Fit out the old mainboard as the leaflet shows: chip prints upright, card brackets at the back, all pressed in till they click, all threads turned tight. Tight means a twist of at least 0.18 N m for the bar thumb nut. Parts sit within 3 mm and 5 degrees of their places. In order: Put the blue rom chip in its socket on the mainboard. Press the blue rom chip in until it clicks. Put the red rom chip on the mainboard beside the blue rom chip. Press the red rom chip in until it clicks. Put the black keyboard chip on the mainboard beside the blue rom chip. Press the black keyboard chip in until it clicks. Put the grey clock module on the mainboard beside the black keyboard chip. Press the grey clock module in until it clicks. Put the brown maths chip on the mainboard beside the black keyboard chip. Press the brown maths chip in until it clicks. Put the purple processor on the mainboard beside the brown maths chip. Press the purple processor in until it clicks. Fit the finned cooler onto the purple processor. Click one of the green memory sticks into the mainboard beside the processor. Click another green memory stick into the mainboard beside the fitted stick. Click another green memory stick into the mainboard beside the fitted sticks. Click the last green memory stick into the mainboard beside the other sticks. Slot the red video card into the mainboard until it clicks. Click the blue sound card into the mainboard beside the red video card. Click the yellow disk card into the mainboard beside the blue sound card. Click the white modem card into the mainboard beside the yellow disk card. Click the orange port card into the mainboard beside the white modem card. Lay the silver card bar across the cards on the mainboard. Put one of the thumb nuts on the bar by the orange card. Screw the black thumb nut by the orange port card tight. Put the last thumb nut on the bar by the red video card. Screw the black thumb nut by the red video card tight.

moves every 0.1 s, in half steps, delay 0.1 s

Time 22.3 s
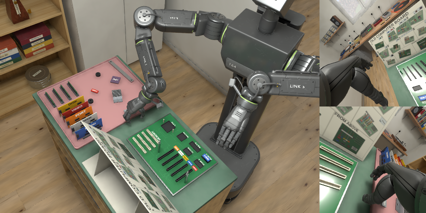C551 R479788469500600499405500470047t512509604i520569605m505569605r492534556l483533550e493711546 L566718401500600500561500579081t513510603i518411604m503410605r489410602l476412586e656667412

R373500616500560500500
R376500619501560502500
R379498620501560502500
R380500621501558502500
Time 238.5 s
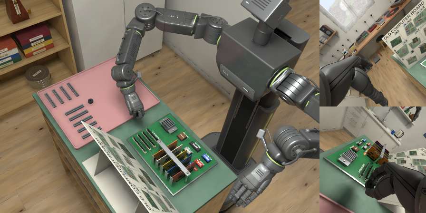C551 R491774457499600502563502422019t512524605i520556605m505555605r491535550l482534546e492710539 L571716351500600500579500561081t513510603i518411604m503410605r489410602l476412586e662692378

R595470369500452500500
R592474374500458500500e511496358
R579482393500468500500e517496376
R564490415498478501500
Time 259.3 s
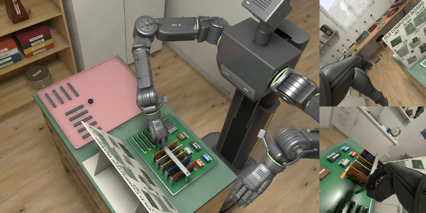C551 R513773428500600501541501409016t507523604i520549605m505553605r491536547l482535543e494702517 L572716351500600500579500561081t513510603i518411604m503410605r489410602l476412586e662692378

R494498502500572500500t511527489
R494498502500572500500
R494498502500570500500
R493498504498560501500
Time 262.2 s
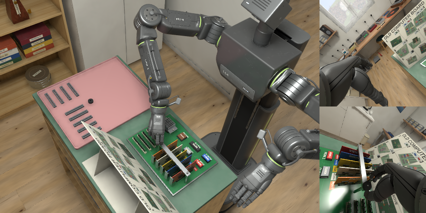C551 R510768430500600501495501400027t513522604i520562605m505561605r491534554l482533549e495691521 L572716351500600500579500561081t513510603i518411604m503410605r489410602l476412586e662692378

R392514595500508500500t499493501e487542610
R383528603500510500500
R378534604500510500500
R377536605500512500500
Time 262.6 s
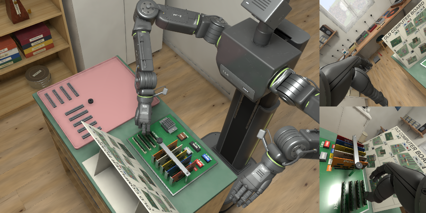C551 R493769443500600501492501400035t512515604i520563605m505563605r491534555l482533550e494698538 L571716351500600500579500561081t513510603i518411604m503410605r489410602l476412586e662692378

R380534606500512500500
R380534606500514500500e511540573
R380534606500514503500e513534563
R377536605500514503500e511536549
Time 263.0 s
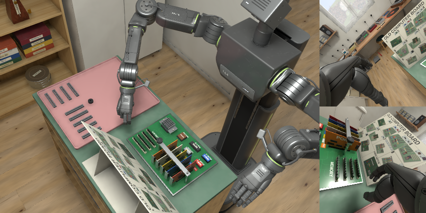C551 R474775459501600500485500401036t512515605i520563605m505563605r491534555l482533550e495705551 L571716351500600500579500561081t513510603i518411604m503410605r489410602l476412586e662692378

R377536605500514503500e509538537
R378536604501514502500
R380534606501514502500
R380534606501512502500
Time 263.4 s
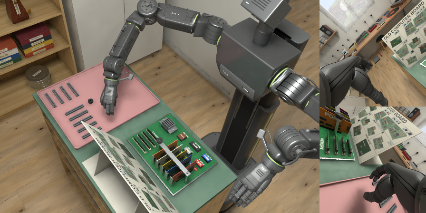C551 R455780475501600500478500402036t512515605i520563605m505563605r491534555l482533550e496711556 L571716351500600500579500561081t513510603i518411604m503410605r489410602l476412586e662692378

R381534604500510503500
R389536598500508503500
R407538582500506503500
R429538562e491536460
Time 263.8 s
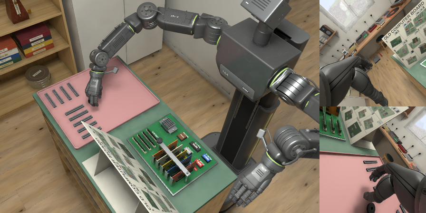C551 R436786490501600500473500404036t512515605i520563605m505563605r491534555l482533550e496718555 L571716351500600500579500561081t513510603i518411604m503410605r489410602l476412586e662692378

R458526537
R480514517
R494504505501502502500
hold
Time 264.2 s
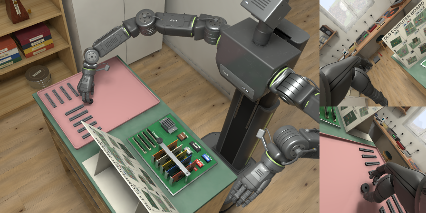C551 R429790496500600500472500404036t512515605i520563605m505563605r491534555l482533550e495721551 L571716351500600500579500561081t513510603i518411604m503410605r489410602l476412586e662692378

hold
hold
hold
hold
R503498497
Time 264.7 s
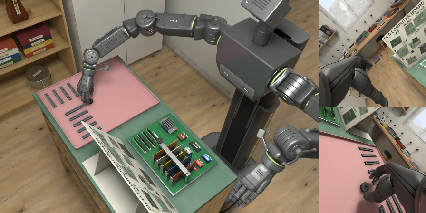C551 R429790496500600500471500404036t512515605i520563605m505563605r491534555l482533550e495721551 L571716351500600500579500561081t513510603i518411604m503410605r489410602l476412586e662692378

hold
hold
R504498499
hold
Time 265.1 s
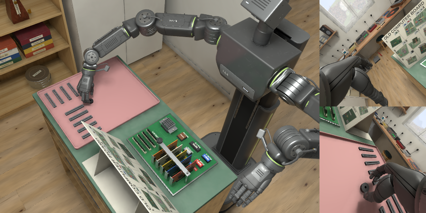C551 R429790496500600500471500404036t512515605i520563605m505563605r491534555l482533550e495721551 L571716351500600500579500561081t513510603i518411604m503410605r489410602l476412586e662692378

hold
hold
R503504503
R504510502
R504520502
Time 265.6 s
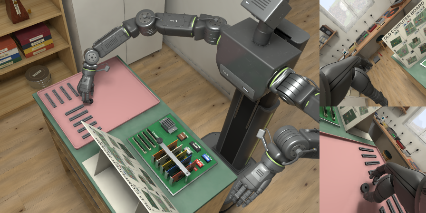C551 R429791496500600500471500404036t512515605i520563605m505563605r491534555l482533550e495721551 L571716351500600500579500561081t513510603i518411604m503410605r489410602l476412586e662692378

R504526502498500501500t500504500i500497500m500498500
R503528503t500506500i500495500m500496500
R501524502t500506500i500495500m500496500
R503516500t500505500i500495500m500496500
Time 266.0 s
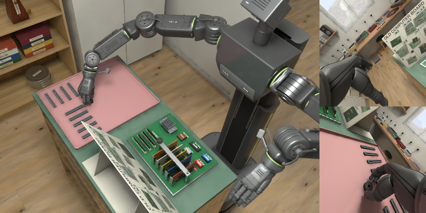C551 R429795496500600500471500404027t512520605i520559605m505560605r491534555l482533550e495724550 L571716351500600500579500561081t513510603i518411604m503410605r489410602l476412586e662692378

R503508500t500504500i500495500m500496500
Rt500504500i500495500m500496500
Rt500499500i500499500m500496500
Rm500496501
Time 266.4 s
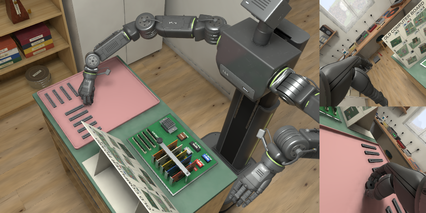C551 R429796496499600500471500404021t512522605i520555606m505556605r491534555l482533550e495724550 L571716351500600500579500561081t513510603i518411604m503410605r489410602l476412586e662692378

Rt501504499i500497499m501500500
Rt501509498i500495499m500500499r500500498l500500499
Rt501508499i500496499l501500498
R501496502t500506499r500500497
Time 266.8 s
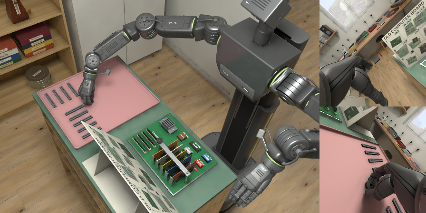C551 R429797496500600500471500404020t512523604i520555606m505556605r492534554l482533549e495724550 L571716351500600500579500561081t513510603i518411604m503410605r489410602l476412586e662692378

R501490502m500498499l501500498
R504480499t501505499r500500498
R514464485
R529452466500496500500
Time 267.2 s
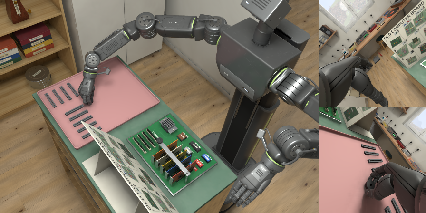C551 R430794496499600500471500404019t512523605i520555606m505555605r492534552l483533547e496723551 L571716351500600500579500561081t513510603i518411604m503410605r489410602l476412586e662692378

R553448433499490498500m500499500r500501499l500501499
R574454406499482498500e496460495
R590460384499472498500t501506499i499495499
R599466373500466500500t501507499m500498500r500500499l500500499
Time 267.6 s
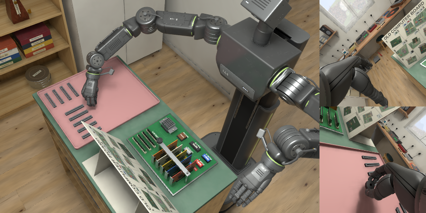C551 R439787483500600500478500402020t512523605i520555606m505555605r492535551l482534546e495717551 L571716351500600500579500561081t513510603i518411604m503410605r489410602l476412586e662692378

R602470371500462500500
R603470369500458500500t501507498m500498499e485482441
R605470371500456500500r500501499e485482428
R609472372500452500500e488486423
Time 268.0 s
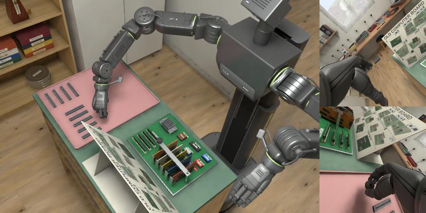C551 R454783463499600500500500400019t512523605i520555606m505555605r492535550l482534546e493714544 L571716351500600500579500561081t513510603i518411604m503410605r489410602l476412586e662692378

R612470375500450500500e489488414
R614472378500448500500t501505499m500499500
R618472383500448497500
R621472386499448498500r500499501
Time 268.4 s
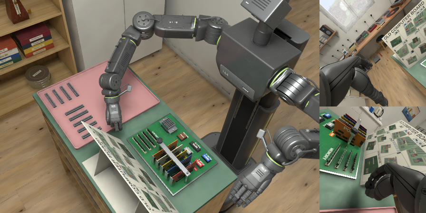C551 R472778444499600500527501404019t512523604i520555606m505555605r492535550l482534545e492712531 L571716351500600500579500561081t513510603i518411604m503410605r489410602l476412586e662692378

R623470389499448498500i499496499e507498398
R626472392500448500500e511496394
R630472396500448500500e520494389
R633472399500450500500e526498390
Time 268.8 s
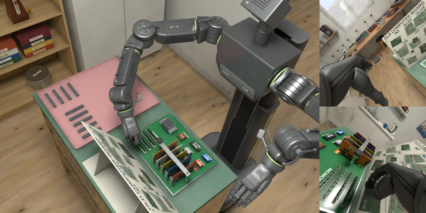C551 R491774426499600501552501415020t512523604i520555606m505555605r492534551l482534546e493712515 L571716351500600500579500561081t513510603i518411604m503410605r489410602l476412586e662692378

R635472402500452500500e533500389
R636472407500454500500e540500388
R639472410499456498500e548500388
R639472410499460498500e557500389
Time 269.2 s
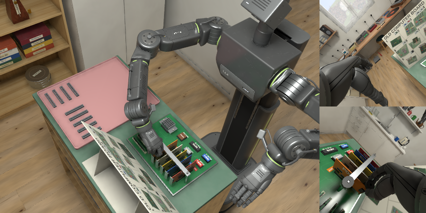C551 R512770411499600501572501431020t512523604i520555606m505555605r492534551l482534546e499711498 L572716351500600500579500561081t513510603i518411604m503410605r489410602l476412586e662692378

R638474411497464500500t501506499i499495499e565500387
R632478414498470501500m500498499e572504394
R612492428498478501500r500501499e568510408
R589506446500486500500e558520433
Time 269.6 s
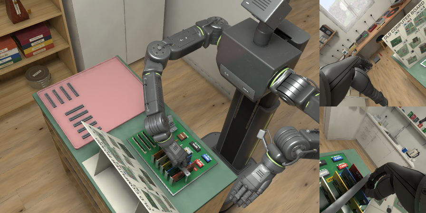C551 R533767397499600501583501445019t512523605i520555606m505555605r492535550l482534546e509711481 L572716351500600500579500561081t513510603i518411604m503410605r489410602l476412586e662692378

R556510467
hold
hold
R503500503497500500500
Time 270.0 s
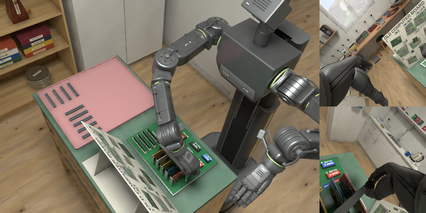C551 R540768393499600501585501447019t512523605i520555606m505555605r492535550l482534545e514713476 L571716351500600500579500561081t513510603i518411604m503410605r489410602l476412586e662692378

hold
hold
hold
hold
hold
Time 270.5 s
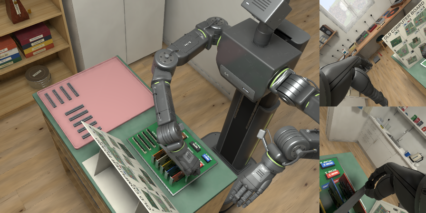C551 R540769393499600500585501447019t512523605i520555606m505555605r492535550l482534545e514713476 L572716351500600500579500561081t513510603i518411604m503410605r489410602l476412586e662692378

hold
R498498507
hold
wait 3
R497502500506500498500
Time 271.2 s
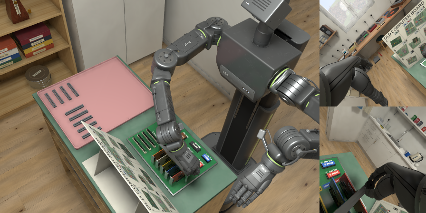C551 R539768393499600500585501447019t512523605i520555606m505555605r492535550l482534545e513713477 L572716351500600500579500561081t513510603i518411604m503410605r489410602l476412586e662692378

R496504498512500495500
R496506498e523524477
R500506500e515524487
R500508503e508524493
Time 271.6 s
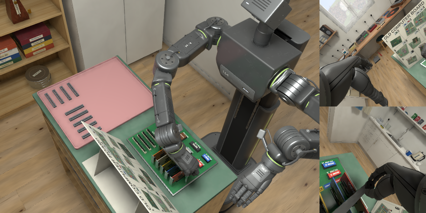C551 R539769393501600505585501447019t512523605i520555606m505555605r492535550l482534545e516716474 L572716351500600500579500561081t513510603i518411604m503410605r489410602l476412586e662692378

R501512504e506522495
hold
hold
hold
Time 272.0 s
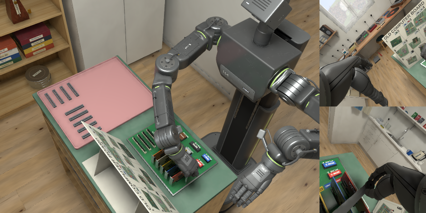C551 R539771393501600505585502447019t512523605i520555606m505555605r492535550l482534545e516718474 L571716351500600500579500561081t513510603i518411604m503410605r489410602l476412586e662692378

hold
hold
hold
R501504504t501511497i499493497m500497499
R501508504t501513497i499492498m500496499
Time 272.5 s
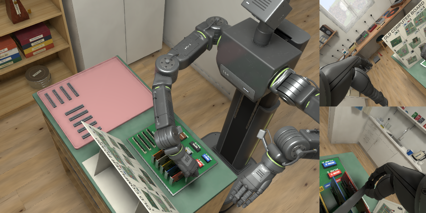C551 R539771393501600505585502447019t512523605i520555606m505555605r492535550l482534545e516718474 L572716351500600500579500561081t513510603i518411604m503410605r489410602l476412586e662692378

R501510504t500504499i500498500m500499500
Rt500499500i500501500m500501500
Rt500498500i500502500m500502500
Rt500498500i500502500m500503500
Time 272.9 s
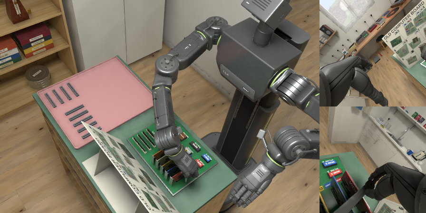C551 R539772393501600505585502447022t512522605i520556606m505556605r492535550l482534545e516719474 L572716351500600500579500561081t513510603i518411604m503410605r489410602l476412586e662692378

Rt500497500i500503500m500503500
Rt501495500i500507500m500506500r500500501l500500501
Rt501490500i500511500m500511501l500499502
Rt500491500r500500503
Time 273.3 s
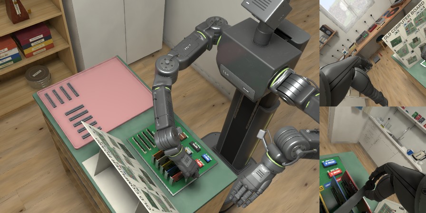C551 R539773393501600505585502447035t513516605i520564606m506563605r492535551l482533546e516719474 L572716351500600500579500561081t513510603i518411604m503410605r489410602l476412586e662692378

Rt500494500l501499502
Rl500500501
Rr500500502l500500502
R503498503
R516500497494500502500
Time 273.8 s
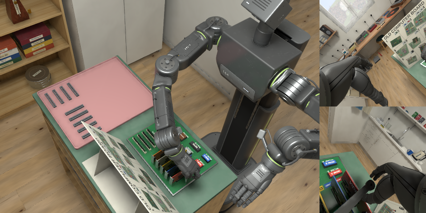C551 R539773393501600505585502447046t513510605i520568606m506568606r492535554l482532549e516719474 L572716351500600500579500561081t513510603i518411604m503410605r489410602l476412586e662692378

R530502492490500504500r500499501
R536504498490500504500e497512505
R535502507e494516508
R534500508r500499501
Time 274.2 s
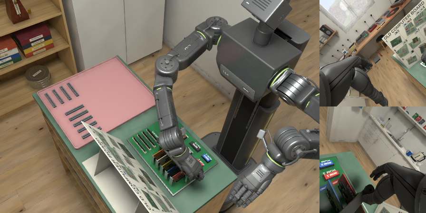C551 R543773392499600501585501447050t512506605i520568606m506569606r492534555l482532550e516720475 L571716351500600500579500561081t513510603i518411604m503410605r489410602l476412586e662692378

R535498504t501504500
R533498492t501506500
R531498481t501508500
R519498473t499510500
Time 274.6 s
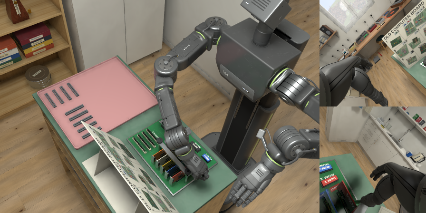C551 R548773392499600500585501447051t516505605i520568606m506569606r492533556l482532550e517721474 L571716351500600500579500561081t513510603i518411604m503410605r489410602l476412586e662692378

R508498469t496510499
R491498471t494508499
R480500477t493503499
R471500488t494499500
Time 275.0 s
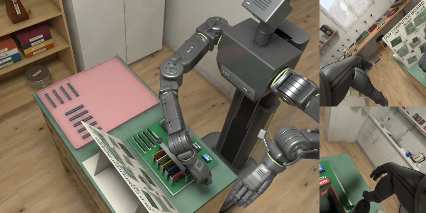C551 R548773386500600501585501447039t513517604i520568606m506569606r492533556l482532550e522722470 L572716351500600500579500561081t513510603i518411604m503410605r489410602l476412586e662692378

R467498502t497497500
R471498515t498494501
R474498525t500493501
R484498533t502491501
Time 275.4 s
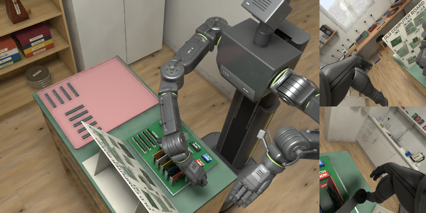C551 R544773387500600500585500447039t508516604i520568606m506569606r492533556l482532550e521722471 L572716351500600500579500561081t513510603i518411604m503410605r489410602l476412586e662692378

R492498536t504491501
R508498536t507492501
R522498531t509495501e479494521
R531498520t509498500e491494511
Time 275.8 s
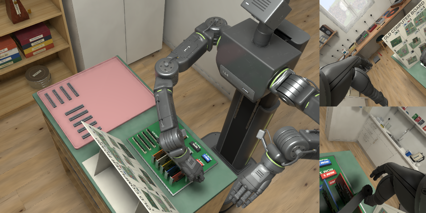C551 R543773391499600500585501447051t509505604i520568606m506569606r492533556l482532550e516722475 L571716351500600500579500561081t513510603i518411604m503410605r489410602l476412586e662692378

R535498507t508502500e503494500
R533498492t504504500
R527500482t501505500
R516500476t499505500
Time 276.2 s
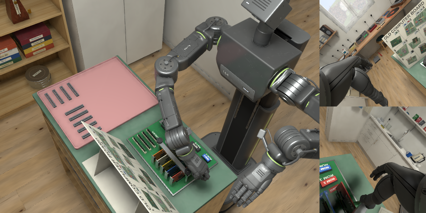C551 R548773391499600500585501447050t518506604i520568606m506569606r492533556l482532550e517721474 L572716351500600500579500561081t513510603i518411604m503410605r489410602l476412586e662692378

R505498472t497505500
R493498474t495506500
R480498477t492504500
R471500488t491501500
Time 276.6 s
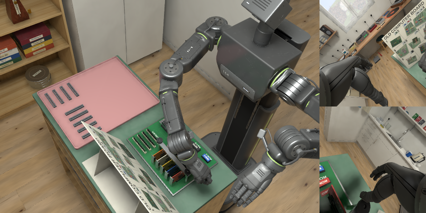C551 R549773387500600501585500447042t519514604i520568606m506569606r492533556l482532550e522722470 L572716351500600500579500561081t513510603i518411604m503410605r489410602l476412586e662692378

R465500499t491498500
R465502515t492495500
R470500526t495492500
R479500534t498490500
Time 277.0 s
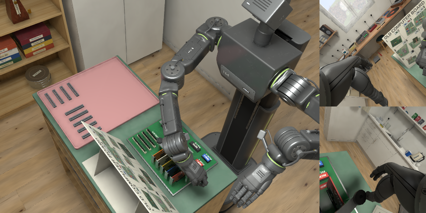C551 R544773387500600500585500447039t507517604i520568606m506569606r492533556l482532550e521722471 L572716350500600500579500561081t513510603i518411604m503410605r489410602l476412586e662692378

R492498536t502489500
R506498534t505491501
R521498530t507494501e480494517
R528498520t508498501
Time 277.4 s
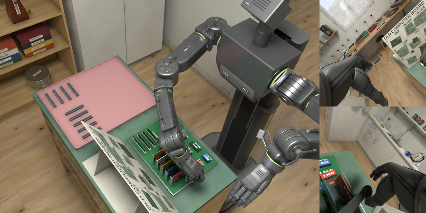C551 R543773391499600500585500447051t506504604i520568606m506569606r492533556l482532550e516722475 L571716351500600500579500561081t513510603i518411604m503410605r489410602l476412586e662692378

R535500509t509502501
R533498495t508505500
R529498485t505508500
R517498474t502510500
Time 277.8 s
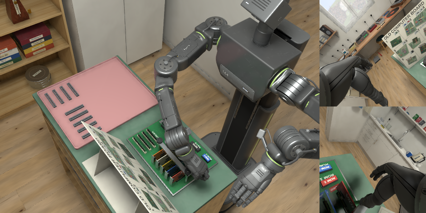C551 R548773391500600500585501447053t517503604i520568606m506569606r492533556l482532550e517721474 L571716351500600500579500561081t513510603i518411604m503410605r489410602l476412586e662692378

R506498471t499509500
R492498473t496507500
R480500477t493504500
R471500488t492501500
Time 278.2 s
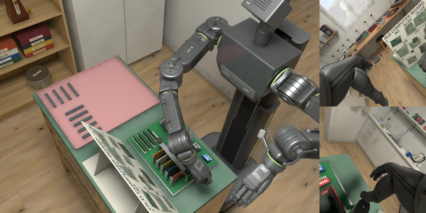C551 R549773387500600501585500447041t518515604i520568606m506569606r492533556l482532550e521722470 L572716351500600500579500561081t513510603i518411604m503410605r489410602l476412586e662692378

R466500501t492498500
R467500513t493495500
R471500525t495491501
R481500533t498489501
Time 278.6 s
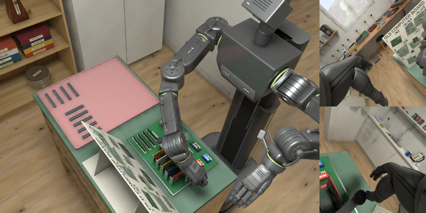C551 R544773386500600500585500447037t508518604i520568606m506569606r492533556l482532550e521722471 L572716350500600500579500561081t513510603i518411604m503410605r489410602l476412586e662692378

R492500539t502488501
R506500537t504490500e471494525
R519498531t506493500
R530498519t508498500
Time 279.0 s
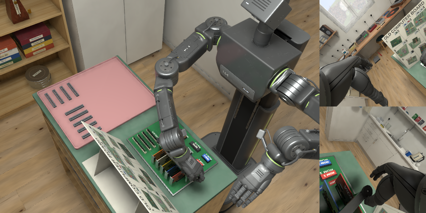C551 R543773391499600500585501447052t508504604i520568606m506569606r492533556l482532550e516721475 L571716351500600500579500561081t513510603i518411604m503410605r489410602l476412586e662692378

R535498507t506501501
R532498494t504504501
R527498482t502506501
R516498476t500508500
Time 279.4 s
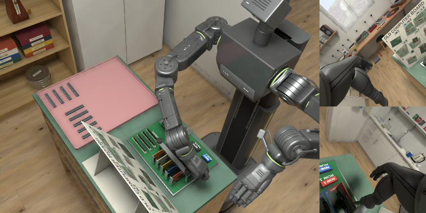C551 R548773391500600500585501447054t517502605i520568606m506569606r492533556l482532550e517721474 L572716351500600500579500561081t513510603i518411604m503410605r489410602l476412586e662692378

R506498471t498509500
R493500471t495509500
R482500476t492507500
R471500488t490503499
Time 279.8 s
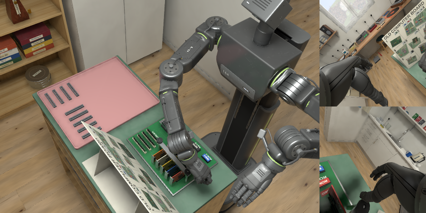C551 R549773387500600501585501447041t518514605i520568606m506569606r492533556l482532550e522722470 L572716351500600500579500561081t513510603i518411604m503410605r489410602l476412586e662692378

R463500500t491499499
R467500513t493495500
R473498524t497494500
R484498533t500492501
